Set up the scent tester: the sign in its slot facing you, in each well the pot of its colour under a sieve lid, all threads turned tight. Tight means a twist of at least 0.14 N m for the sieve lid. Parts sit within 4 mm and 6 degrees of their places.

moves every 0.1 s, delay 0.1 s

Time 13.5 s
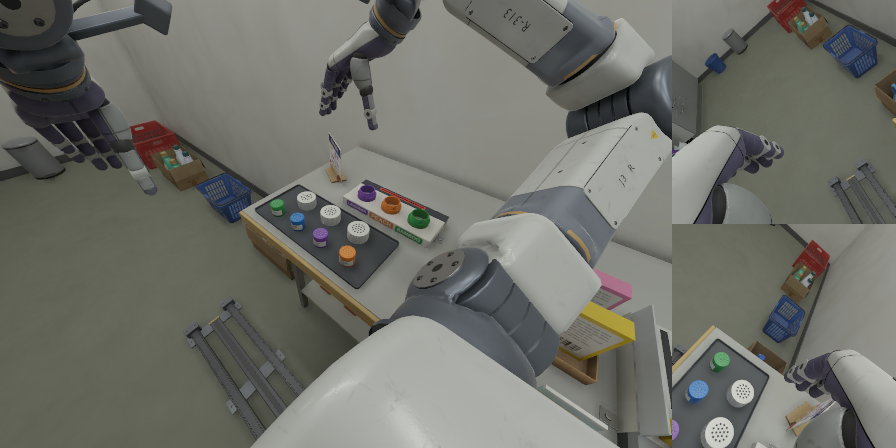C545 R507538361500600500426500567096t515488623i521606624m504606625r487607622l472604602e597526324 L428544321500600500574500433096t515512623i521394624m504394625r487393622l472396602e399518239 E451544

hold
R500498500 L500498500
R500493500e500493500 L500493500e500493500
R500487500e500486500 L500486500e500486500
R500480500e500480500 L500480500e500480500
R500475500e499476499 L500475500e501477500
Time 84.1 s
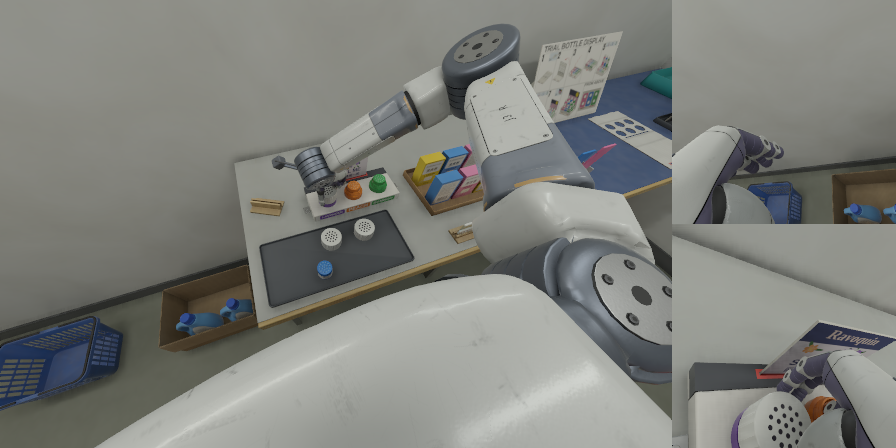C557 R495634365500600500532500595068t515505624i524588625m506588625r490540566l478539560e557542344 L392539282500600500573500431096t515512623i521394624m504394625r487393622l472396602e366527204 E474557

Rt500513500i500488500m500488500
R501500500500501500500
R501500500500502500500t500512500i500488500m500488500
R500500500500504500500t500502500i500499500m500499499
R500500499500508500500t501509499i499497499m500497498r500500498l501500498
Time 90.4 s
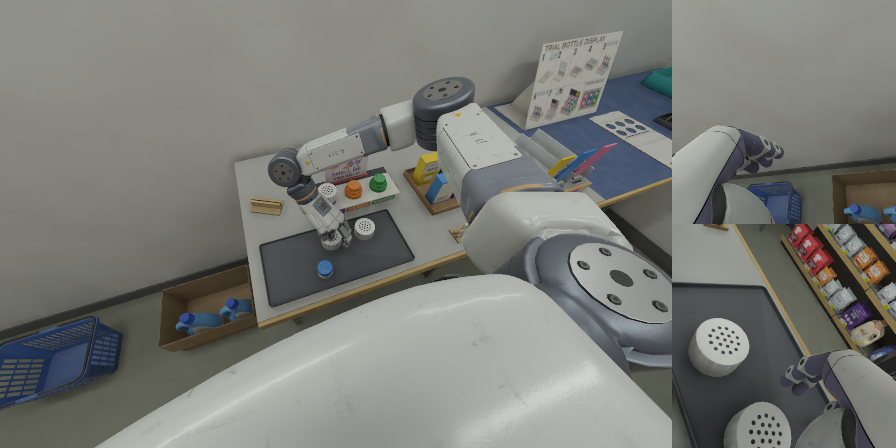C557 R498638330500600500580500440083t515498624i523595625m506596625r491540566l479539559e550559344 L392538282500600500573500431096t515512623i521394624m504394625r487393622l472396602e366526204 E474557

R501519500t500505500i500494500m500495500
R500516500i500499500m500499500
R500510499t500505501i500496501m500497500
R500503500t500502500i500499500
Rt500506500i500496500m500497500
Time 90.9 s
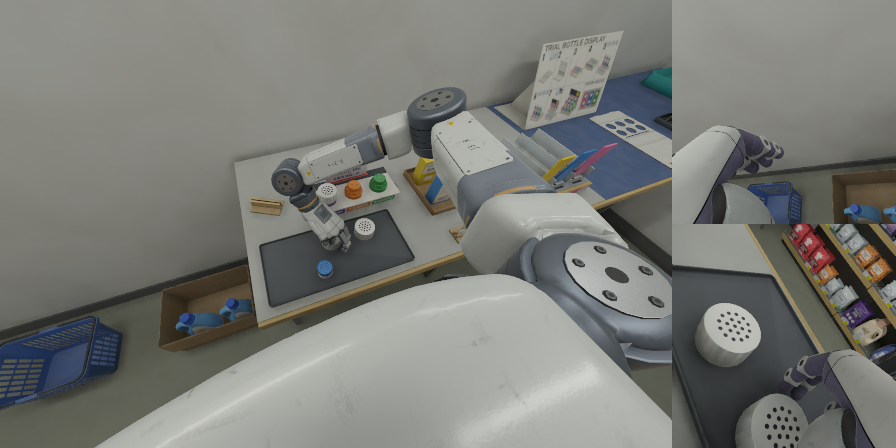C557 R498643330500600500580500440072t515504625i523590625m506591625r491540566l479539559e549563344 L392538282500600500573500431096t515512623i521394624m504394625r487393622l472396602e366526204 E474557

Rt501511500i500494500m500495500r500500497l500500498
Rt500499500i500501500m500499500r499500500l500500501
Rt500507500i500490500m500489500l500500501
R500501500t500509500i500489500m500488500r500500502
Rt500509500m500488500
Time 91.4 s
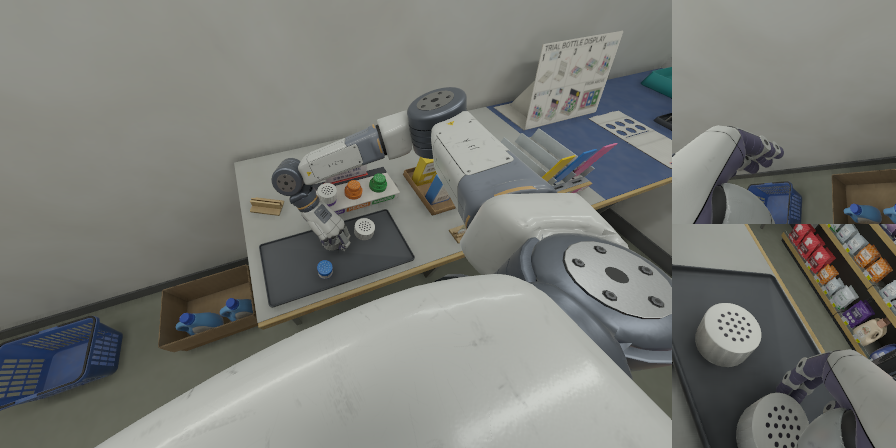C557 R498643330500600500580500440055t515511625i523581626m506581626r490540566l479539560e549563344 L392538282500600500573500431096t515512623i521394624m504394625r487393622l472396602e366526204 E474557

Rt500500499i500500499m500500499
R500495500t501508499i500498500m500499499r500501498l500500498
R499484500t501516498i499495499m500496498r500500497l501500497
R500471502500498500500t501517498i499493499m500493498
R502461504500494500500t501518498i499489499m500490498r500500497l501501497
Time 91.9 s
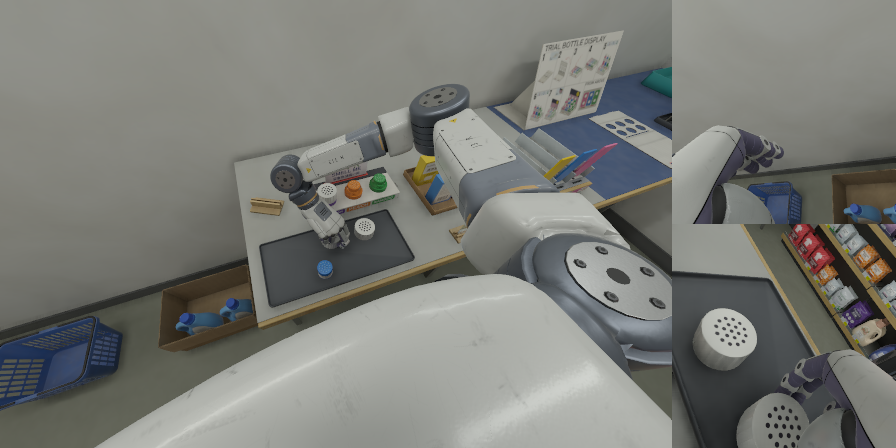C557 R498637330500600500581500441054t515512624i523581625m506581625r490540563l479539557e550560344 L392538282500600500573500431096t515512623i521394624m504394625r487393622l472396602e366526204 E474557

R504459510500484500500r500500497e500465502 Le500500499
R508463519500472500500r500500497l500500498e495454501
R511473528500461499500r500500497l500500498e496455499
R513485531500456499500e502469498
R513494532500454499500r500501497l500501498e510482498
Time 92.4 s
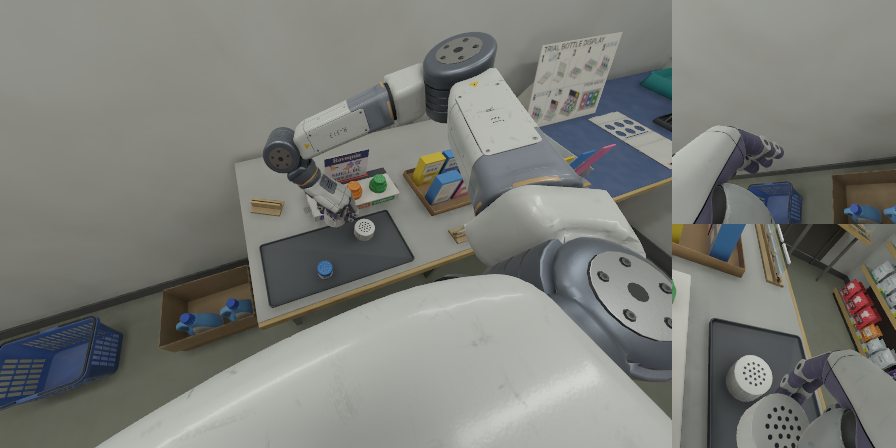C557 R503621342500600500600500497053t515512624i524580625m506580625r490540559l479540554e550541345 L392538282500600500573500431096t515512623i521394624m504394625r487393622l472396602e366526204 E474557

R513498533500454500500e517486498
R514500533500454500500e524488497
R514500532500454500500r499501499l500501498e532492496
R513501532501454500500
R513501533501453500500
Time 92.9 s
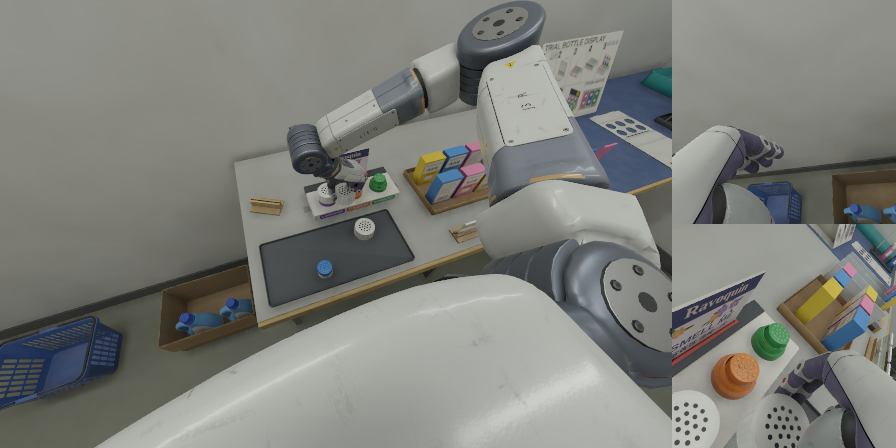C557 R509620357500600499576500565053t515512624i524580625m506580625r490542557l478541551e563536342 L392538282500600500573500431096t515512623i521394624m504394625r487393622l472396602e366526204 E474557

R513502532501454500500r500501499e554505488
R513503530500455500500e557511484
R512504527500461501500e550513483
R509506521501471501500e537512486
R506507513501482501500e522511491
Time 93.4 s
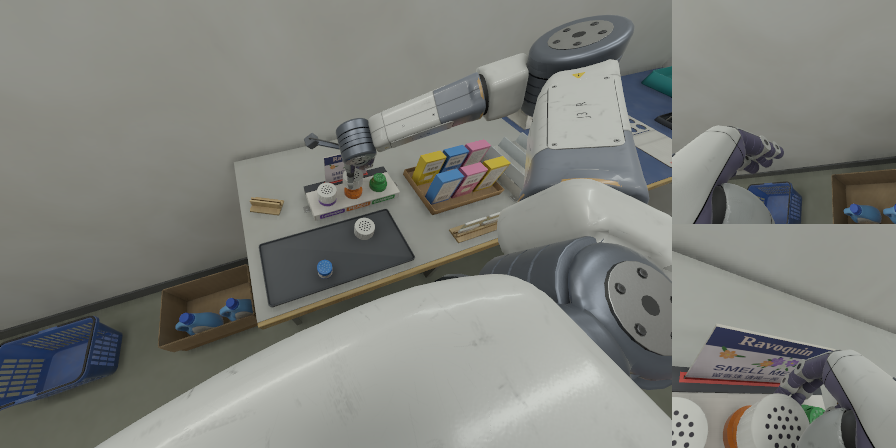C557 R515622371501600500516500599053t515512624i524580625m506580625r490542556l478541551e587539335 L392538282500600500572500431096t515512623i521394624m504394625r487393622l472396602e365526204 E474557

Re512508495
hold
hold
hold
R501504500
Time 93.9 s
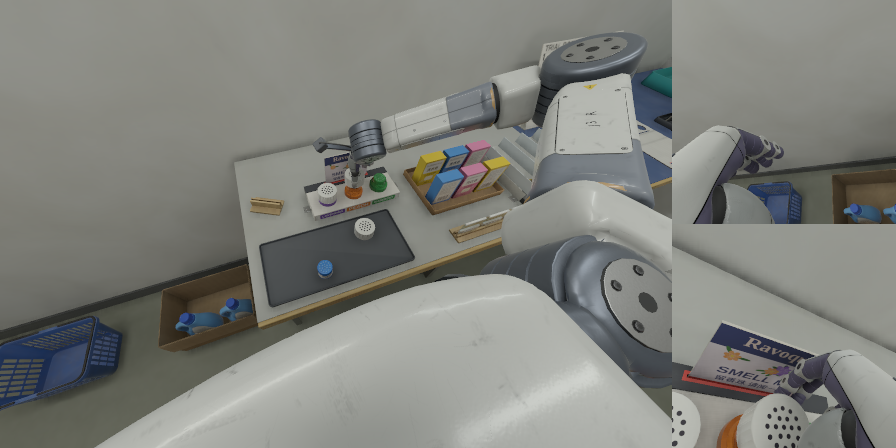C557 R516623372500600500509500600053t515512624i524580625m506580625r490542556l478541551e590541334 L392538282500600500573500431096t515512623i521394624m504394625r487393622l472396602e366526204 E474557

R501508501
R501511501
R501511500
R500511500
R500511500
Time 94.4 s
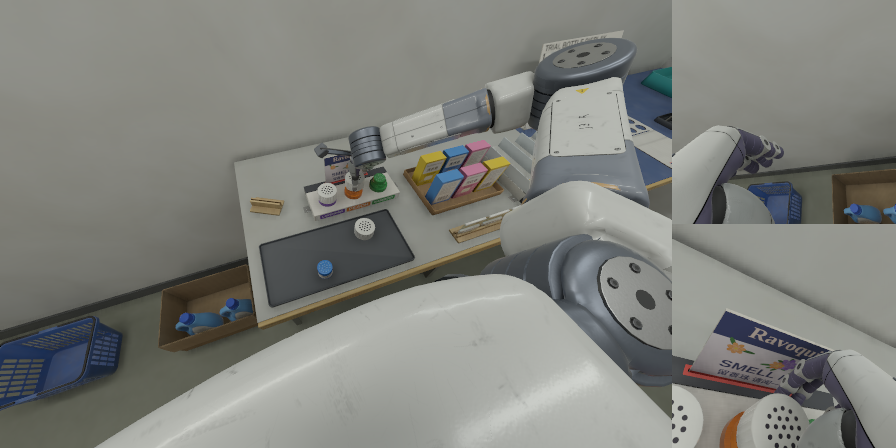C557 R517628373500600500509500600053t515512624i524580625m506580625r490542556l478541551e589543335 L392538282500600500573500431096t515512623i521394624m504394625r487393622l472396602e366526204 E474557

R500511500
R500510500
R499506500500503500500
R500503500500509500500
R500503500500518500500
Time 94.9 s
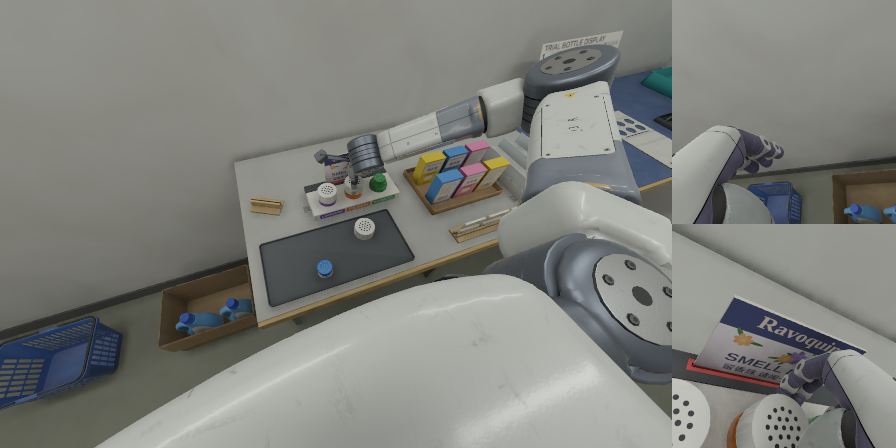C557 R516631373500600501517499599053t515511624i524579625m506579625r490542556l478541551e587545336 L392538282500600500573500431096t515512623i521394624m504394625r487393622l472396602e366526205 E474557

R500503500500526500500
R499503500499537500500e467505513
R499503500499545500500
R499503500499550499500
R500503499499552499500
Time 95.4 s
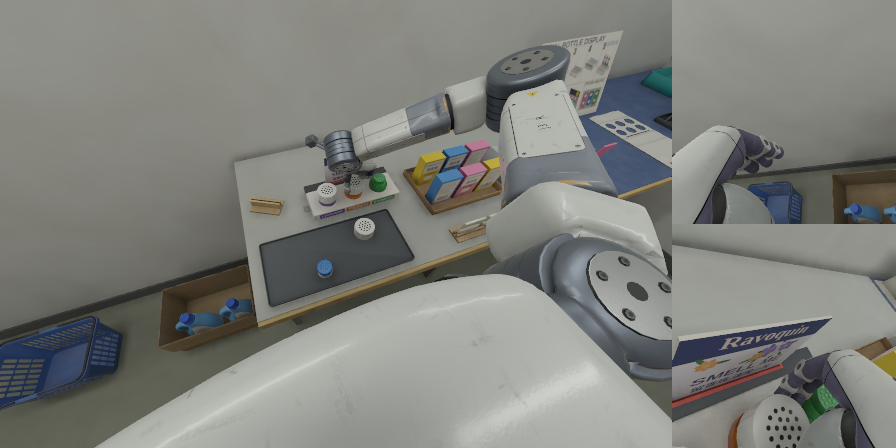C557 R516631373500600500577500563053t514512624i524579625m506580625r490542556l478541551e572548342 L392538282500600500573500431096t515512623i521394624m504394625r487393622l472396602e366526205 E474557

R500503499500554500500
R499503499500554500500t504519498i499491499m500492500r500501500e471513505
R499503499499553500500e473505504
R499503499499553500500e476501503
R499503500499554500500e483500501
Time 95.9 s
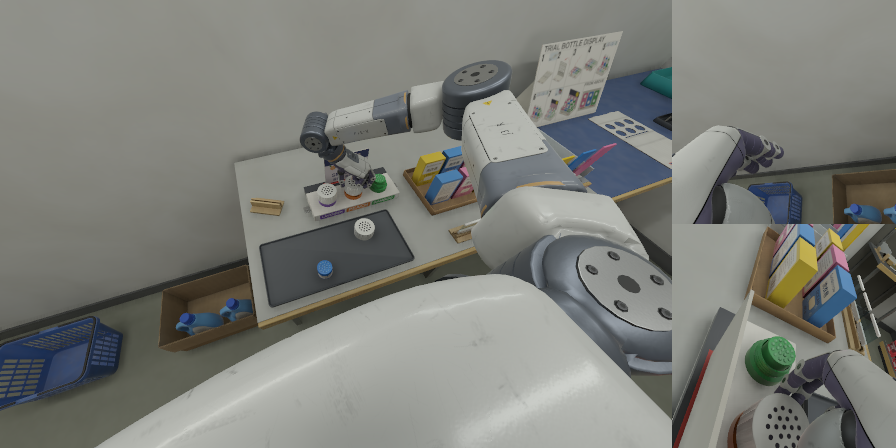C557 R516631373500600501599500484053t516512624i524580625m506580625r490543556l478541551e558552345 L392538282500600500573500431096t515512623i521394624m504394625r487393622l472396602e366526205 E474557

R499502500500554500500
R500502500500553500500
R500503500500553501500
R500503500500553501500
R500503500500553501500e518507498
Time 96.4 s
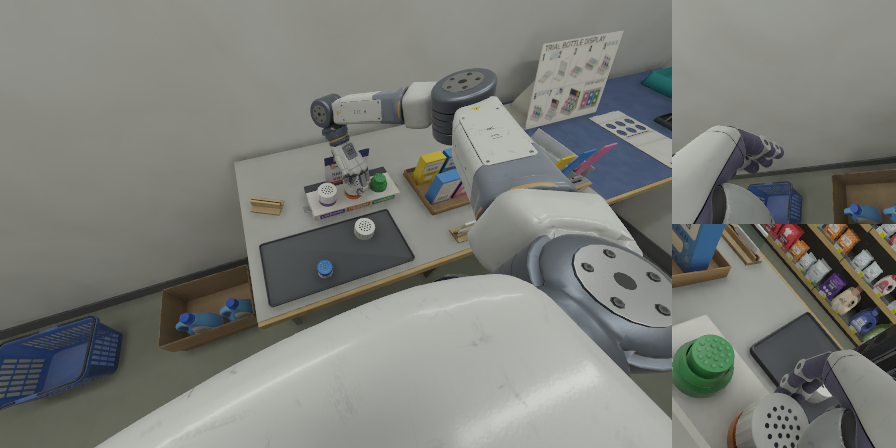C557 R516632372500600500538500407053t516512625i524580625m507580626r490543556l478541551e558557344 L392538282500600500573500431096t515512623i521394624m504394625r487393622l472396602e366526204 E474557

R500503500500554500500
R500502500500554500500t500518498m500492498
R500502500500554501500
R500502500500554501500
R500502500500553501500
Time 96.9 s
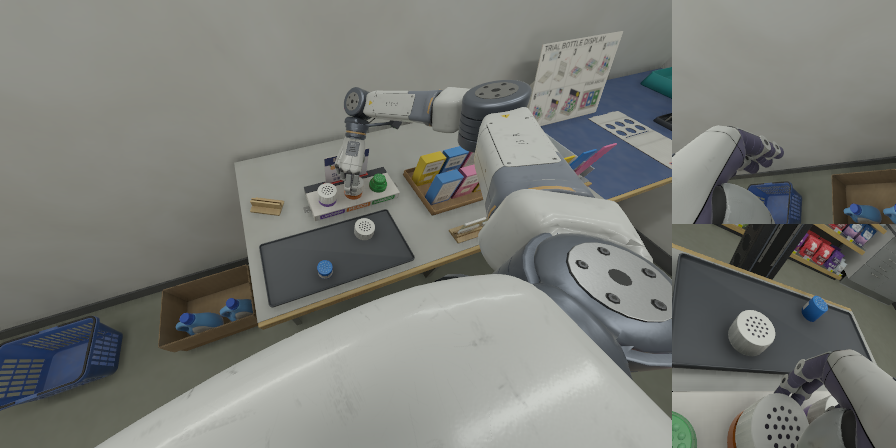C557 R516632372501600500448501415053t516512625i524580625m507579625r490543556l478541551e575558341 L392538282500600500573500431096t515512623i521394624m504394625r487393622l472396602e366526204 E474557

R500502500500553501500
R500502499500548501500
R500502499500540501500
R500502500500530501500
R499502500499520500500
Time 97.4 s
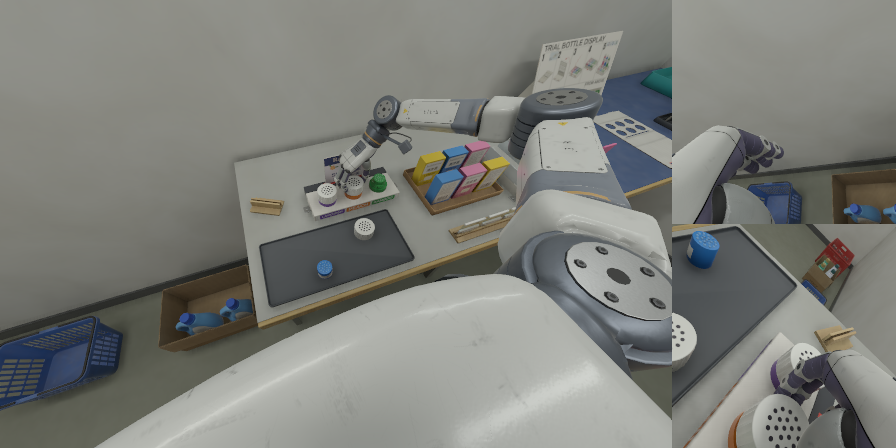C557 R516632373500600500405500468053t515511625i524579625m507579625r490543556l478541551e593557332 L392538282500600500573500431096t515512623i521394624m504394625r487393622l472396602e366526204 E474557

R499502499499510500500
R499502499500504500500
hold
hold
R500502499500499500500t502514498i499494499m500494499
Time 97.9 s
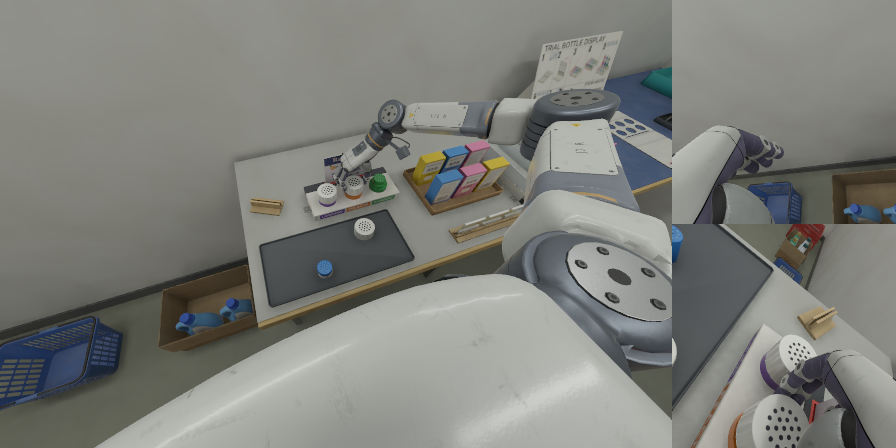C557 R516632373500600500403500474053t515511625i524579625m507579625r490543556l478541551e595557331 L392538282500600500573500431096t515512623i521394624m504394625r487393622l472396602e366526204 E474557

R500502499500498500500t501505500i500498500m500498500
R500502500499497500500t500499500i500501500m500501500
R500502500499494500500t500497500i500503500m500503500
R500502499500484500500t499495500i500505500m500505500
R500501500500471500500t500494500i500508500m500508500r500498503l500500503
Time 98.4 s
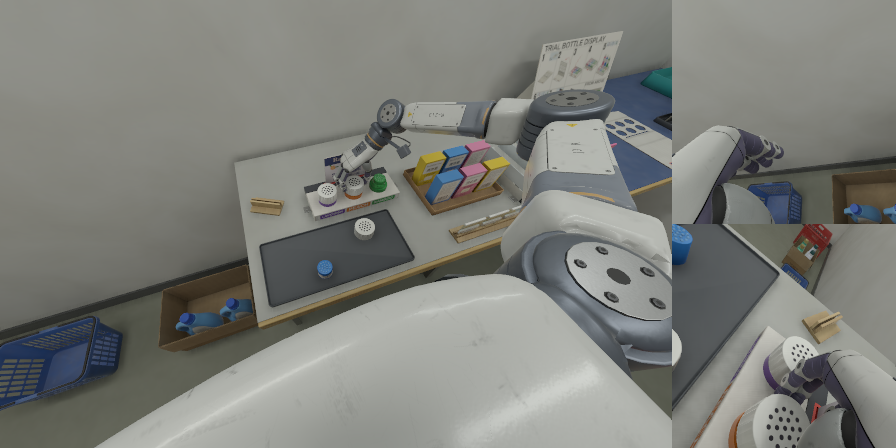C557 R516633372500600500409500458062t515507624i524583625m507583625r490543556l478541551e593557332 L392538282500600500573500431096t515512623i521394624m504394625r487393622l472396602e366526204 E474557

R499500500500459500500t500497500i500506500m500506500r500497504l500499503
R499499500500452500500t501500500r500498507l501498506
R499500500500449500500t500501500l500499504
R500499500500448500500t500501500r500500504l500500503
R500499500500448499500r500500502l500500502
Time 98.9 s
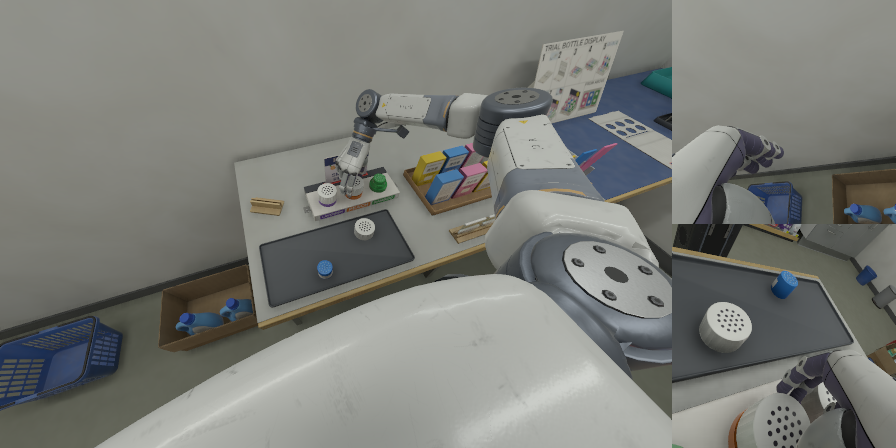C557 R516633372499600500463500407068t515505624i524588625m507588625r490540564l478540557e574560340 L392538282500600500573500431096t515512623i521394624m504394625r487393622l472396602e366526204 E474557

R500499500500447499500r500500502e458494510
R500500500500447499500r500500502
R500500500500447499500l500500501
R501500500500448499500
R500499500500447500500
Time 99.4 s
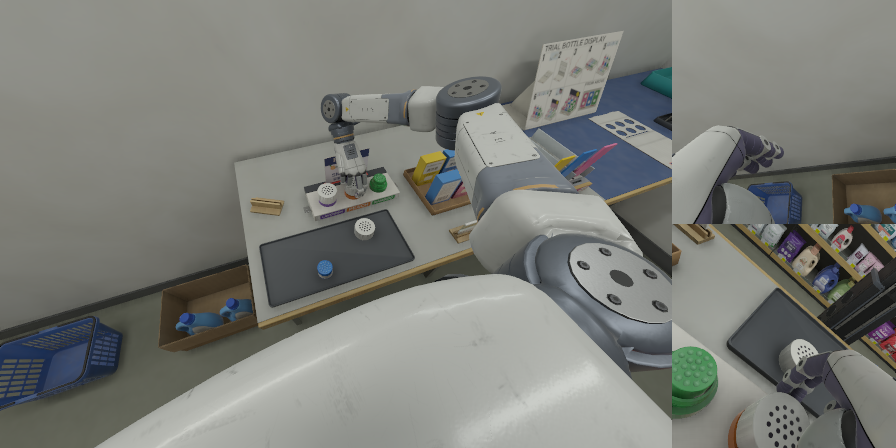C557 R516633372500600500552500415068t515505624i524588625m507588625r490540566l478540559e558558344 L392538282500600500573500431096t515512623i521394624m504394625r487393622l472396602e366526204 E474557

R501500501500448500500l501499501
R500500501501449500500
R500500500501448500500
R500500500500448500500e509483501
R500500500500448499500
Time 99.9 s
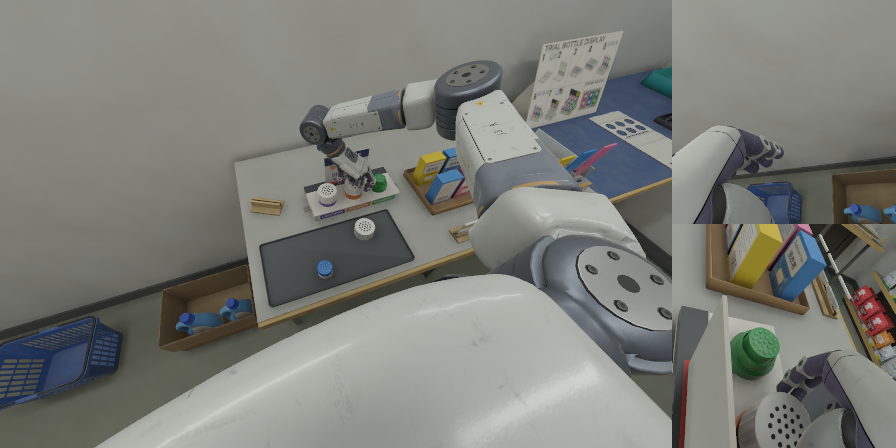C557 R516633372500600500600500491068t515505624i524588625m507588625r490540566l479539560e558551344 L392538282500600500573500431096t515512623i521394624m504394625r487393622l472396602e366526204 E474557

R500500500500448499500
R500500500500449500500
R500500500500449500500
R500500500500448500500
R500500500500449500500e540497489
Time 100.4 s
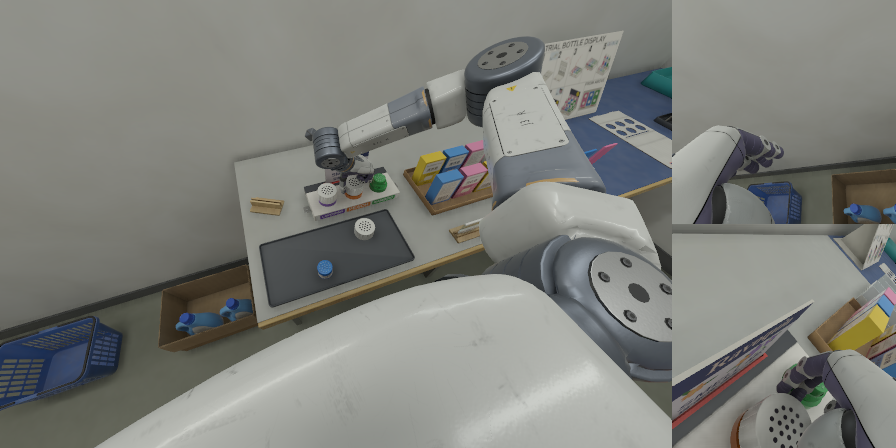C557 R516632372500600500567500575068t515505624i524588625m507588625r490540566l479539560e570544342 L392538282500600500573500431096t515512623i521394624m504394625r487393622l472396602e366526204 E474557

R500500500500455500500
R501500500500462501500
R500500501500471501500
R500500500500481500500e519505492
R500500500500491500500
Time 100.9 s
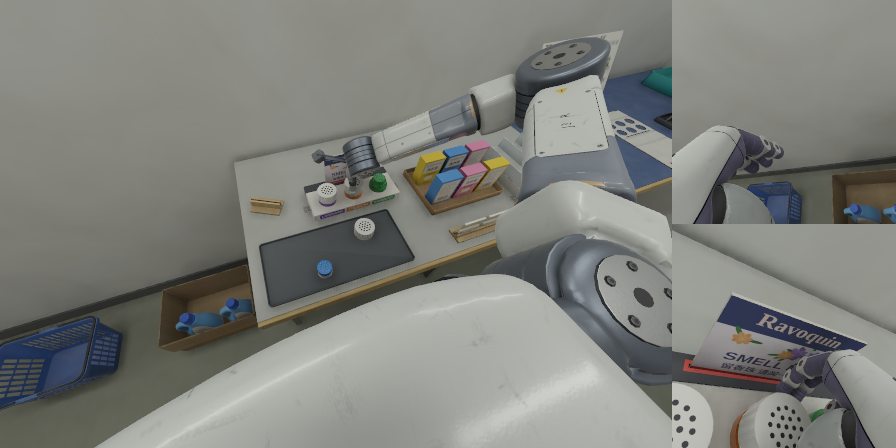C557 R516633372500600500511500599068t515505624i524588625m507588625r490540566l479539560e586545336 L392538282500600500573500431096t515512623i521394624m504394625r487393622l472396602e366526204 E474557

hold
hold
R500500500500500500500
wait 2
R500500501500501500500t500512500i500488500m500488500
R500500501500503500500
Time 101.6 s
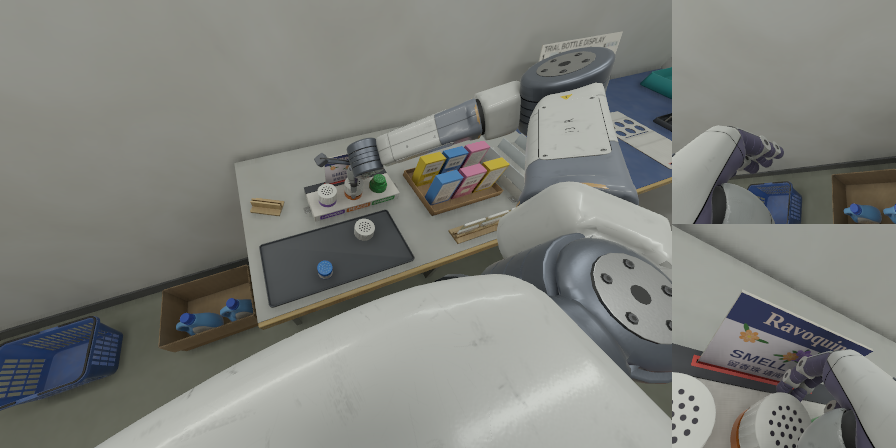C557 R516633372500600500508500600067t515506624i524588625m507588625r490540566l479539560e587546336 L392539282500600500573500431096t515512623i521394624m504394625r487393622l472396602e366526204 E474557

R500500500500507500500t500511500i500488500m500488500
R500500499500512500500t500502500i499500500m500500499
R500500499500524500500t501509499i499498499m500497498r500500498l500501498
R500501499500537500500t502516498i499494499m499494498r500500497l501500497
R500500500500548500500t501517498i499492499m499492498
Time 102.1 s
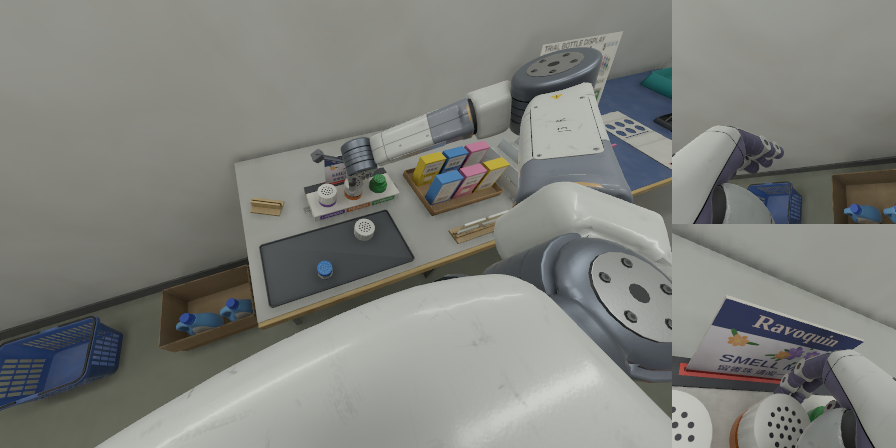C557 R516633372500600500534500594054t515512625i524581625m507582625r490540565l479539559e580548339 L392539282500600500573500431096t515512623i521394624m504394625r487393622l472396602e366526204 E474557

R500500500500553500500t501518497i499490499m500489498r500500497l501500497e461510513
R500500500500555499500i499489499r500500497
R500500500500555499500t501517498r500500497l500500498
R500500500500555500500r500500497l500500498e471511505
R500500499500555500500e473504504
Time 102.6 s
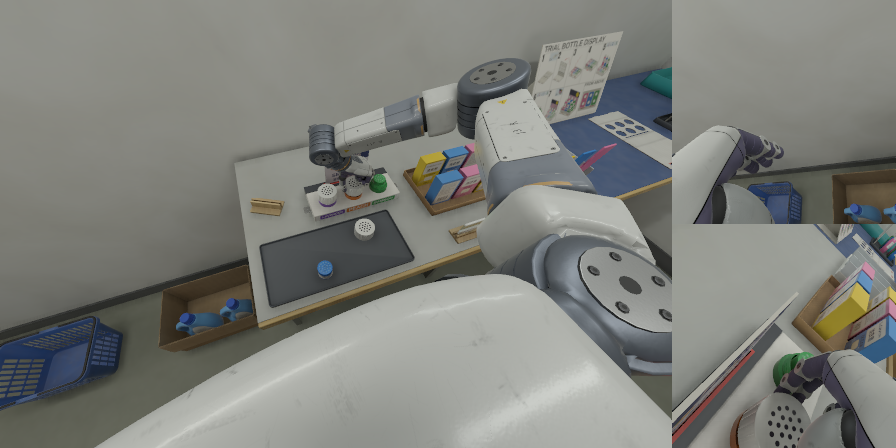C557 R516633372500600500596500527053t515512624i524580625m507580625r490540561l479539555e562554344 L392539282500600500573500431096t515512623i521394624m504394625r487393622l472396602e366526204 E474557

R500500499500556500500t501518498i498491499m500491499r500501497l500501498e477500503
R499500499500556500500e482501502
R499500499500556500500
R499500499500555500500r499501498l500501499
R500500499500556501500
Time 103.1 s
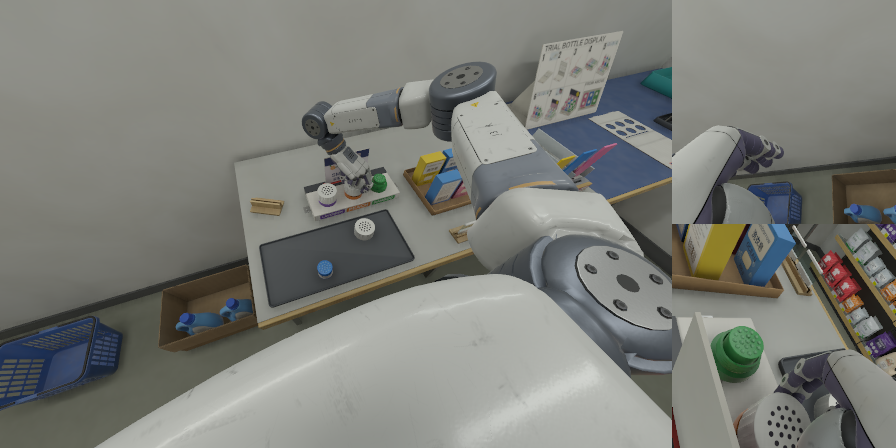C557 R516633372501600500575500434053t515512624i524580625m507580625r491541558l479540552e556556344 L392538282500600500573500431096t515512623i521394624m504394625r487393622l472396602e366526204 E474557

R499500499500555501500
R499500499500555500500r500502499l500501499
R499500499500555500500
R499500500500556500500
R499500500500556500500
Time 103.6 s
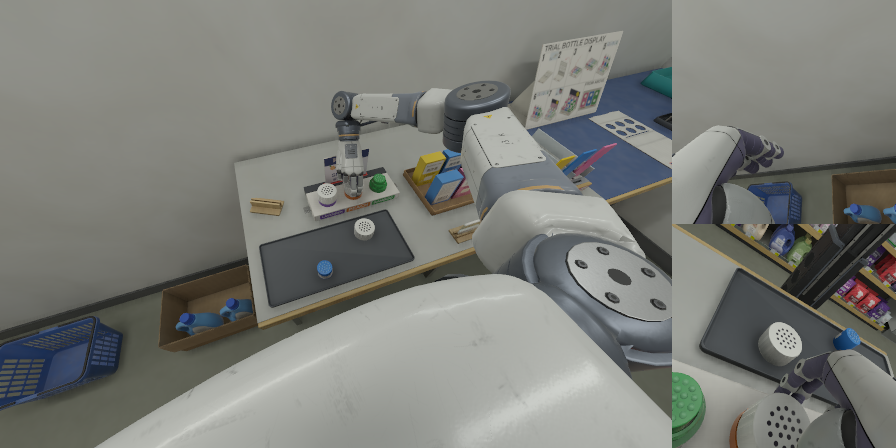C557 R516633372500600500476500403053t516512625i524580625m507580625r490543556l478542551e569560342 L392538282500600500573500431096t515512623i521394624m504394625r487393622l472396602e366526204 E474557

R499500500500556500500
R500500500500555501500
R500500500500548501500
R499500500500540500500
R499500500500529500500
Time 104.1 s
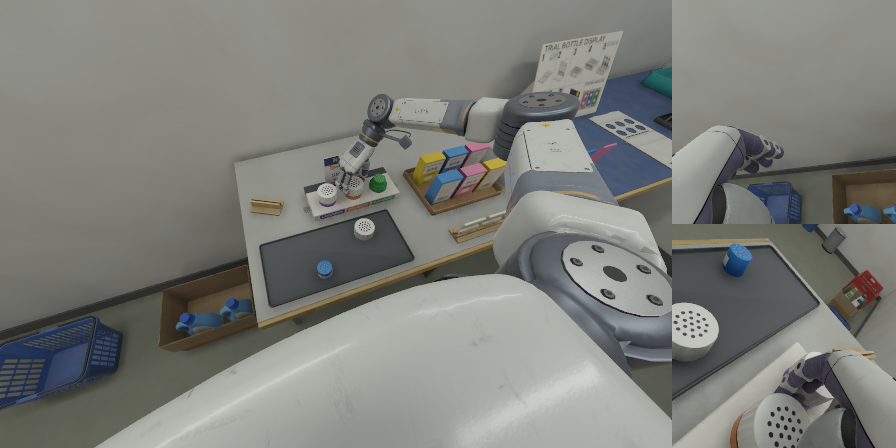C557 R516633372500600499410500457053t515512624i524580625m507580625r490543556l478542551e591559333 L391538282500600500573500431096t515512623i521394624m504394625r487393622l472396602e365526204 E474557

R499500500500519500500
R499500500500510500500
hold
hold
R499500500501499500500t500514499i499494500m500494499
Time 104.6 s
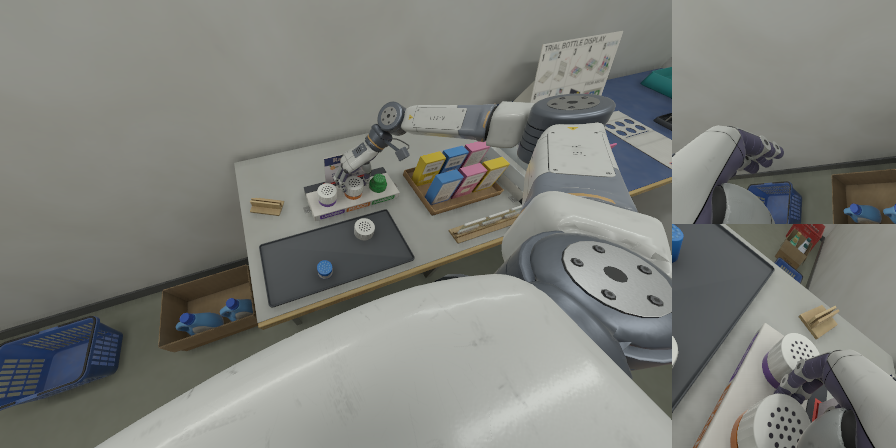C557 R516633372500600499403500474053t515512625i524579625m506580625r490543556l478542551e595558331 L392538282500600500573500431096t515512623i521394624m504394625r487393622l472396602e366526204 E474557

R499500500501498500500t500505500i500498500m500498500
R500500500500497500500t500499500i500501500m500501500
R500500500500494500500t500497500i500503500m500503500
R500500500500483500500t500496500i500505500m500505500
R500500500500471500500t500494500i500507500m500508500r500498504l500498504
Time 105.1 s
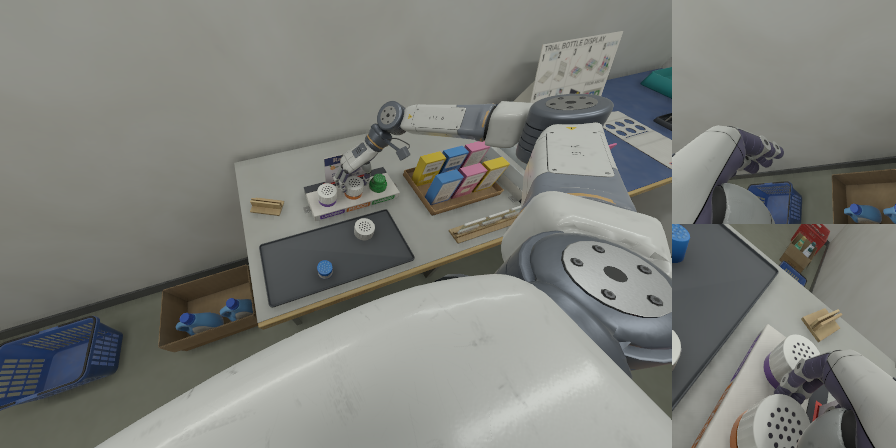C557 R516633372500600500405500467058t515509625i524582625m506582626r490543556l478542551e593559332 L392538282500600500573500431096t515512623i521394624m504394625r487393622l472396602e366526204 E474557

R500500500500459500500t500497500m500505500r500499503l500499503e464503519
R500501500500451500500r500498507l501498506
R499500500500446500500t500501500r500500504l500500503
R500500500500445499500r500500504l500500503
R500499500500445499500r500500502l500500502
